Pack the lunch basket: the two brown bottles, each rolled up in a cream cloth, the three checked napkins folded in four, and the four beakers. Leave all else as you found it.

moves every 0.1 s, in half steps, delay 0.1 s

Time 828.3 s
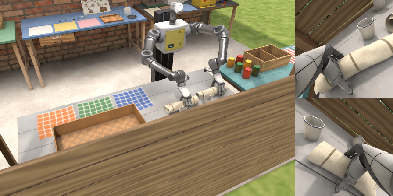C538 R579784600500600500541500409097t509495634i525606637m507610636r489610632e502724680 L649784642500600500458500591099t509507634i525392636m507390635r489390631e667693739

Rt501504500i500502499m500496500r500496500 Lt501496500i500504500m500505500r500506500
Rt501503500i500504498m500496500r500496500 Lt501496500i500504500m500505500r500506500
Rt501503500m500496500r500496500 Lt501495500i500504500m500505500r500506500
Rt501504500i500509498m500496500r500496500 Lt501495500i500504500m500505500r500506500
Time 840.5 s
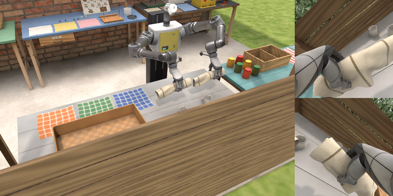C538 R558741597500600500541500409052t513515634i524585635m506581641r488585631e478702672 L633741634500600500459500591054t511495634i525424636m507424636r488423632e653673738

Rt505543488 Lt504458493
Rt505543488 Lt504458493
Rt505543488 Lt504458493 B500499500
Rt505543488 Lt504458493 B500497500
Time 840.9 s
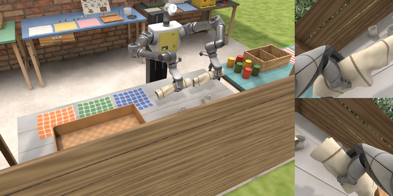C538 R558741597500600500541500409052t513515634i524585635m506581641r488585631e477702672 L633741634500600500459500591054t511495634i525424636m507424636r488423632e653672738

Rt505543488 Lt504458493 B500496500
Rt505543488 Lt504458493 B501495500
Rt505543488 Lt504458493 B501494500
Rt505543488 Lt504458493 B502493500
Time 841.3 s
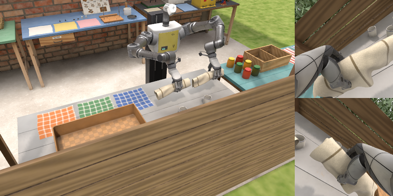C538 R556741596500600500541500409052t513515634i524585635m506581641r488585631e476702671 L631741632500600500459500591054t511495634i525424636m507424636r488423632e651673737

Rt505543488 Lt504458493 B502492500
Rt505543488 Lt504458493 B502491500
Rt505543488 Lt504458493 B501490500
Rt505543488 Lt504458493 B502490500
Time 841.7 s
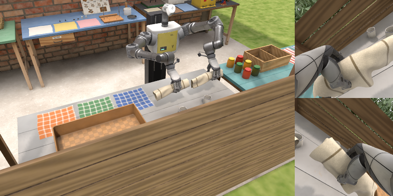C538 R553741594500600500541500409052t513515634i524585635m506581641r488585631e473702669 L628741630500600500459500591054t511495634i525424636m507424636r488423632e648673735

Rt505543488 Lt504458493 B502489500
Rt505543488 Lt504458493 B502489500
Rt505543488 Lt504458493 B502489500
Rt505543488 Lt504458493 B502489500
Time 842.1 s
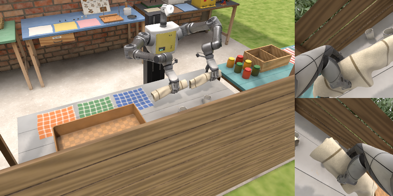C538 R549741591500600500541500409052t513515634i524585635m506581641r488585631e469702666 L624741628500600500459500591054t511495634i525424636m507424636r489423632e644673732

Rt505543488 Lt504458493 B502489500
Rt505543488 Lt504458493 B502490500
Rt505543488 Lt504458493 B502491500
Rt505543488 Lt504458493 B502491500
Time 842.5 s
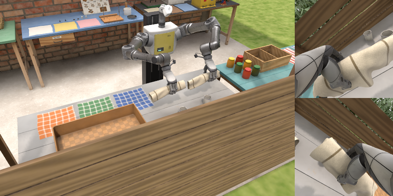C538 R545741589500600500541500409052t513515634i524585635m506581641r488585631e465702664 L620741625500600500459500591054t511495634i525424636m507424636r488423632e641672730

Rt505543488 Lt504458493 B502491500
Rt505543488 Lt504458493 B501492500
Rt505543488 Lt504458493 B501494500
Rt505543488 Lt504458493 B501495500
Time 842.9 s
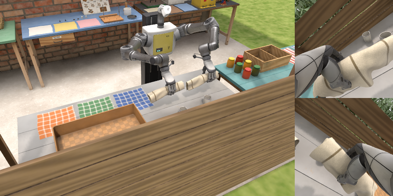C538 R543741587500600500541500409052t513515634i524585635m506581641r488585631e463702662 L618741623500600500459500591054t511495634i525424636m507424636r488423632e638673728

Rt505543488 Lt504458493 B501496500
Rt505543488 Lt504458493 B500497500
Rt505543488 Lt504458493
Rt505543488 Lt504458493
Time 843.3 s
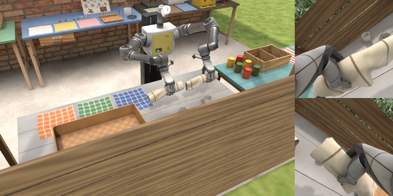C538 R542741586500600500541500409052t513515634i524585635m506581641r488585631e462702661 L617741623500600500459500591054t511495634i525424636m507424636r488423632e637673727

Rt505543488 Lt504458493 B501499500
Rt505543488 Lt504458493 B501497500
Rt505543488 Lt504458493 B501496500
Rt505543488 Lt504458493 B501495500
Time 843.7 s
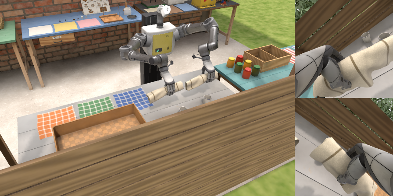C538 R541741586500600500541500409052t513515634i524585635m506581641r488585631e461702660 L616741622500600500459500591054t511495634i525424636m507424636r488423632e636673727

Rt505543488 Lt504458493 B501494500
Rt505543488 Lt504458493 B501493500
Rt505543488 Lt504458493 B501492500
Rt505543488 Lt504458493 B502491500
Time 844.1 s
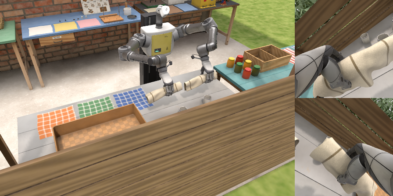C538 R539741584500600500541500409052t513515634i524585635m506581641r488585631e459702659 L614741621500600500459500591054t511495634i525424636m507424636r488423632e634672725

Rt505543488 Lt504458493 B502490500
Rt505543488 Lt504458493 B502490500
Rt505543488 Lt504458493 B502490500
Rt505543488 Lt504458493 B502489500
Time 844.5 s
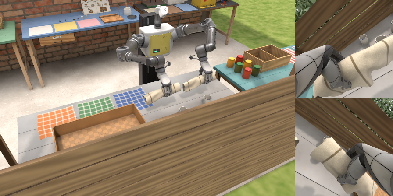C538 R535741582500600500541500409052t513515634i524585635m506581641r488585631e455702656 L610741618500600500459500591054t511495634i525424636m507424636r489423632e630673723

Rt505543488 Lt504458493 B502489500
Rt505543488 Lt504458493 B502489500
Rt505543488 Lt504458493 B502489500
Rt505543488 Lt504458493 B502489500
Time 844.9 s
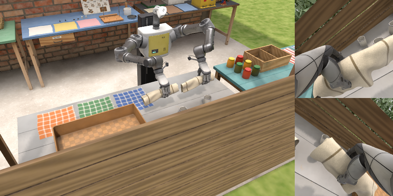C538 R531741579500600500541500409052t513515634i524585635m506581641r488585631e451702654 L606741616500600500459500591054t511495634i525424636m507424636r489423632e626673720

Rt505543488 Lt504458493 B502490500
Rt505543488 Lt504458493 B502491500
Rt505543488 Lt504458493 B502492500
Rt505543488 Lt504458493 B501493500
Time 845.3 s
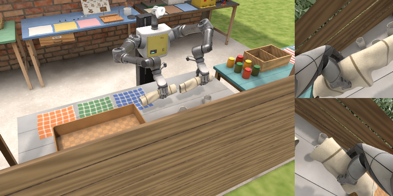C538 R528741577500600500541500409052t513515634i524585635m506581641r488585631e448702652 L603741613500600500459500591054t511495634i525424636m507424636r488423632e623673718

Rt505543488 Lt504458493 B501494500
Rt505543488 Lt504458493 B501495500
Rt505543488 Lt504458493 B501496500
Rt505543488 Lt504458493 B501497500
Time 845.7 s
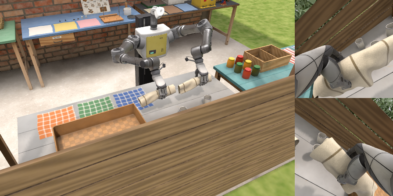C538 R526741576500600500541500409052t513515634i524585635m506581641r488585631e446702650 L601741612500600500459500591054t511495634i525424636m507424636r489423632e621672717

Rt505543488 Lt504458493
Rt505543488 Lt504458493 B500499500
Rt505543488 Lt504458493 B500499500
Rt505543488 Lt504458493 B500498500
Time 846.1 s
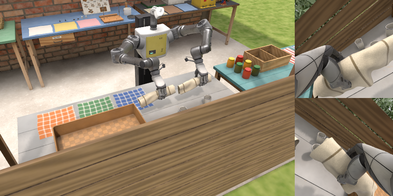C538 R526741575500600500541500409052t513515634i524585635m506581641r488585631e446702650 L601741612500600500459500591054t511495634i525424636m507424636r489423632e621673716

Rt505543488 Lt504458493 B501496500
Rt505543488 Lt504458493 B501495500
Rt505543488 Lt504458493 B501494500
Rt505543488 Lt504458493 B501493500
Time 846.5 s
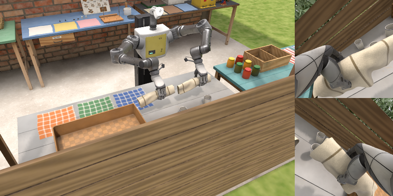C538 R524741574500600500541500409052t513515634i524585635m506581641r488585631e444702649 L599741611500600500459500591054t511495634i525424636m507424636r488423632e619673715

Rt505543488 Lt504458493 B502492500
Rt505543488 Lt504458493 B502491500
Rt505543488 Lt504458493 B502490500
Rt505543488 Lt504458493 B502490501
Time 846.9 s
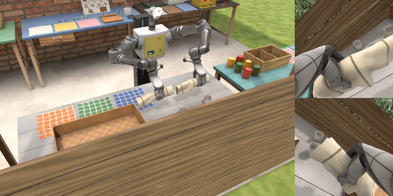C538 R521741572500600500541500409052t513515634i524585635m506581641r488585631e441702647 L596741609500600500459500591054t511495634i525424636m507424636r489423632e616673713

Rt505543488 Lt504458493 B502490500
Rt505543488 Lt504458493 B502489500
Rt505543488 Lt504458493 B502489500
Rt505543488 Lt504458493 B502489500
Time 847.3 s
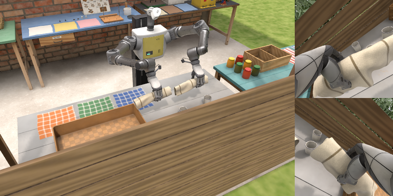C538 R518741569500600500541500409052t513515634i524585635m506581641r488585631e438702644 L593741606500600500459500591054t511495634i525424636m507424636r489423632e613673711

Rt505543488 Lt504458493 B502489500
Rt505543488 Lt504458493 B502489500
Rt505543488 Lt504458493 B502490500
Rt505543488 Lt504458493 B502491500
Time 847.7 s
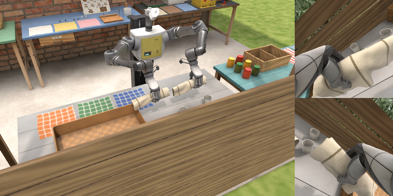C538 R514741567500600500541500409052t513515634i524585635m506581641r488585631e434702642 L589741604500600500459500591054t511495634i525424636m507424636r489423632e609673708

Rt505543488 Lt504458493 B501492500
Rt505543488 Lt504458493 B501492500
Rt505543488 Lt504458493 B501493500
Rt505543488 Lt504458493 B501494500
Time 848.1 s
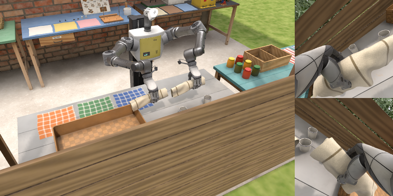C538 R511741565500600500541500409052t513515634i524585635m506581641r488585631e431702640 L586741602500600500459500591054t511495634i525424636m507424636r489423632e606672706

Rt505543488 Lt504458493 B501495500
Rt505543488 Lt504458493 B501496500
Rt505543488 Lt504458493
Rt505543488 Lt504458493
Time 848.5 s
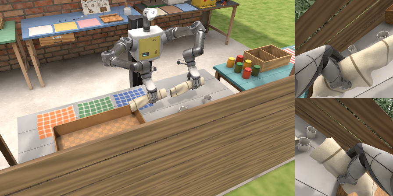C538 R510741564500600500541500409052t513515634i524585635m506581641r488585631e430702639 L585741601500600500459500591054t511495634i525424636m507424636r489423632e605673705

Rt505543488 Lt504458493 B500499500
Rt505543488 Lt504458493
Rt505543488 Lt504458493 B501497500
Rt505543488 Lt504458493 B501496500
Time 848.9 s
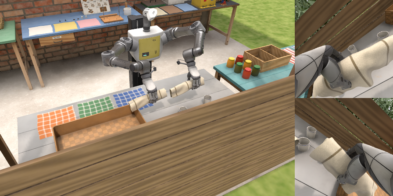C538 R510741564500600500541500409052t513515634i524585635m506581641r488585631e429702639 L585741601500600500459500591054t511495634i525424636m507424636r489423632e604673705

Rt505543488 Lt504458493 B501494500
Rt505543488 Lt504458493 B501494500
Rt505543488 Lt504458493 B502493500
Rt505543488 Lt504458493 B502492500
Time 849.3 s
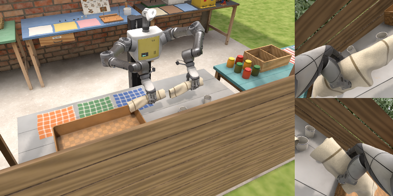C538 R507741562500600500541500409052t513515634i524585635m506581641r488585631e427702637 L582741599500600500459500591054t511495634i525424636m507424636r489423632e602673704

Rt505543488 Lt504458493 B502490500
Rt505543488 Lt504458493 B501490500
Rt505543488 Lt504458493 B502490500
Rt505543488 Lt504458493 B502490500
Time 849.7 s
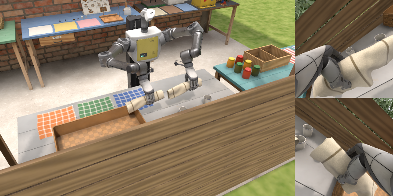C538 R504741560500600500541500409052t513515634i524585635m506581641r488585631e424702635 L579741597500600500459500591054t511495634i525424636m507424636r489423632e599673701

Rt505543488 Lt504458493 B502489500
Rt505543488 Lt504458493 B502489500
Rt505543488 Lt504458493 B502489500
Rt505543488 Lt504458493 B502489500
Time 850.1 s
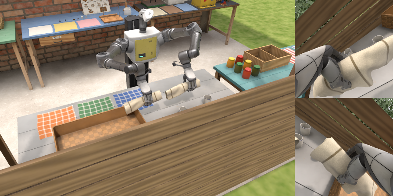C538 R500741557500600500541500409052t513515634i524585635m506581641r488585631e420702632 L575741594500600500459500591054t511495634i525424636m507424636r489423632e595673699

Rt505543488 Lt504458493 B502489500
Rt505543488 Lt504458493 B502490500
Rt505543488 Lt504458493 B502491500
Rt505543488 Lt504458493 B502492500
